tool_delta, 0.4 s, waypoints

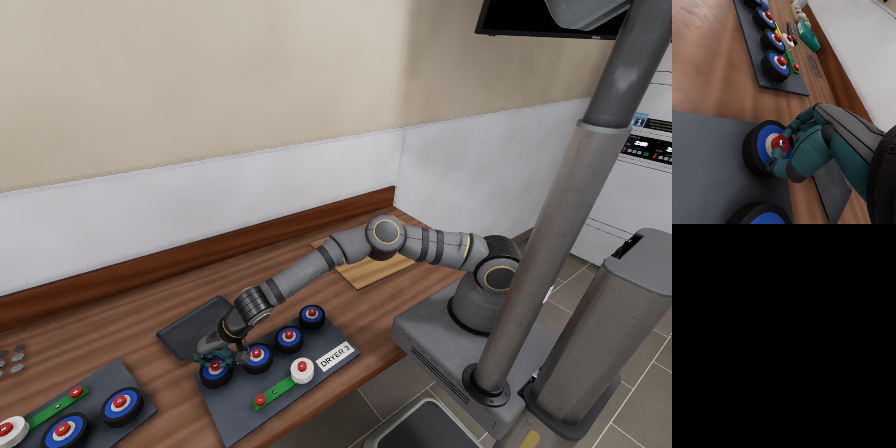R -261 665 456, 0 100 1, -100 0 2, 8, tips 15 24 91, 15 52 92, 6 37 53. Base. Camera 1540, 1 51 86, 100 -3 0

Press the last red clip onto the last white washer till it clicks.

R500500492500500500504t500498500i500502500m500500501 B500500500
